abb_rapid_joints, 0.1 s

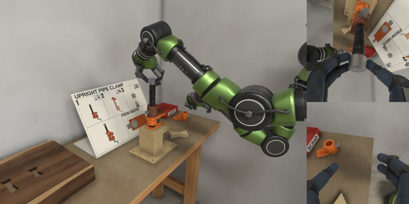R joints 8 9 123 -44 -89 152, 462 -454 145, -28 -72 -63, -95 31 7, 74, tips 0 -46 145, 12 45 147, -12 45 147. L joints -28 67 59 20 -77 -150, 694 -239 339, -18 -58 -79, 96 -29 -1, 27, tips 0 22 144, 12 -22 146, -12 -20 146. Torso joints 495. Base. Camera 611 558 528, 9 -94 -33, -100 -10 1
T_ROB_R: MoveAbsJ [7.5,9.2,122.6,-43.9,-89.3,152.2], vmax, fine, tool0;
T_ROB_R: g_MoveTo 74.3;
T_ROB_R: Set_thumb [0.0,-46.2,145.5];
T_ROB_R: Set_index [11.5,45.2,146.8];
T_ROB_R: Set_middle [-11.5,45.2,146.8];
T_ROB_L: MoveAbsJ [-27.8,67.2,59.0,20.4,-77.2,-150.3], vmax, fine, tool0;
T_ROB_L: g_MoveTo 26.6;
T_ROB_L: Set_thumb [0.0,22.4,144.3];
T_ROB_L: Set_index [11.5,-22.2,146.2];
T_ROB_L: Set_middle [-11.5,-20.3,146.1];
Set_torso [495.1];
Set_base [0.0,0.0,0.0];

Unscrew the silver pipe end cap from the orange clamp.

T_ROB_R: MoveAbsJ [7.5,9.2,122.7,-43.9,-89.3,152.2], vmax, fine, tool0;
T_ROB_R: g_MoveTo 74.4;
T_ROB_R: Set_thumb [0.0,-45.8,145.7];
T_ROB_R: Set_index [11.5,44.6,146.8];
T_ROB_R: Set_middle [-11.5,44.6,146.8];
T_ROB_L: MoveAbsJ [-33.7,59.9,75.1,-7.8,-82.5,-122.9], vmax, fine, tool0;
T_ROB_L: g_MoveTo 11.8;
T_ROB_L: Set_thumb [0.0,7.4,139.3];
T_ROB_L: Set_index [11.5,-8.2,142.2];
T_ROB_L: Set_middle [-11.5,-8.3,142.1];
Set_base [0.0,0.1,0.0];
